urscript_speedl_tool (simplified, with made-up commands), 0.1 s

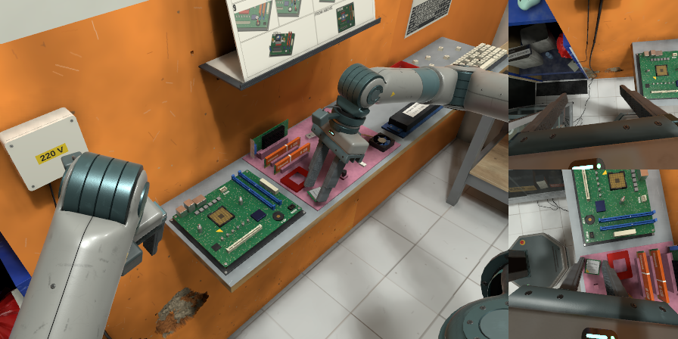R 128 651 662, -28 95 -14, -43 0 90, 43. L -227 522 353, -28 93 25, 67 0 74, 128. Base. Camera 1533, -2 66 75, 100 2 0

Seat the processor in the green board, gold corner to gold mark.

right: speedl(in_tool([-0.007, 0.003, 0.004, 0.00, 0.00, 0.00]), a=5)
right: rq_move(169)
left: speedl(in_tool([0.000, 0.000, 0.000, 0.00, 0.00, 0.00]), a=5)
left: rq_move(0)
set_base([0.000, 0.000, 0.00])
